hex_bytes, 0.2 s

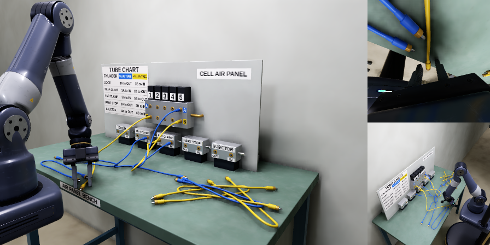R -339 375 836, 15 89 -44, 95 0 32, 33. Base. Camera 390, 0 20 98, 100 1 0

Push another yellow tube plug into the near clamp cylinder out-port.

8007FD806800800800B25800800800
